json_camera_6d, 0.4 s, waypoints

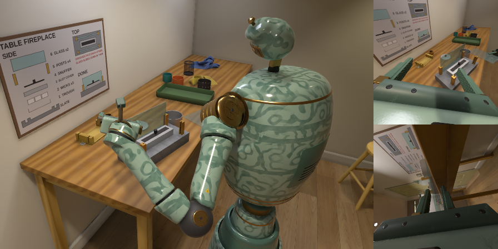R 176 -10 1560, -94 13 -33, -6 87 50, 26. L -228 -16 921, -25 -26 93, 93 22 30, 110. Base. Camera 761, 6 -86 -50
{"right": {"position": [0.176, -0.010, 1.560], "rotation": [-0.349, -0.485, 0.802, -0.060, 0.865, 0.498], "gripper": 0.026}, "left": {"position": [-0.228, -0.016, 0.921], "rotation": [0.287, -0.940, -0.183, 0.926, 0.223, 0.305], "gripper": 0.110}, "base": [0.000, 0.000, 0.000]}

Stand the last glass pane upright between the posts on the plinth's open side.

{"right": {"position": [0.175, -0.010, 1.560], "rotation": [-0.349, -0.486, 0.802, -0.060, 0.865, 0.498], "gripper": 0.000}, "left": {"position": [-0.228, -0.016, 0.921], "rotation": [0.287, -0.940, -0.183, 0.926, 0.223, 0.305], "gripper": 0.110}, "base": [0.000, 0.000, 0.000]}
